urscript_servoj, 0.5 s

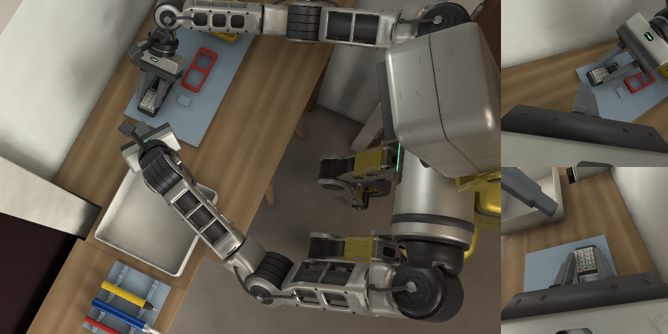R joints 55 16 -28 46 -106 76 -68, 627 -127 48, 21 68 -71, 95 -30 -1, 35. L joints 50 6 -39 71 -133 62 -17, 615 -38 93, 46 -59 -67, -78 -62 0, 0. Torso joints 405. Base. Camera 319 264 1168, 4 -23 -97, -99 -16 -1
servoj([0.9628, 0.2823, -0.4974, 0.8002, -1.8550, 1.3298, -1.1929]) # right
rq_move(173) # right
servoj([0.8709, 0.0990, -0.6842, 1.2333, -2.3159, 1.0744, -0.2912]) # left
rq_move(255) # left
set_torso([0.405])
set_base([0.000, 0.000, 0.0000])

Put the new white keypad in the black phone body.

servoj([0.9592, 0.2789, -0.4990, 0.7913, -1.8585, 1.3127, -1.1963]) # right
rq_move(255) # right
servoj([0.8710, 0.0988, -0.6840, 1.2328, -2.3150, 1.0743, -0.2920]) # left
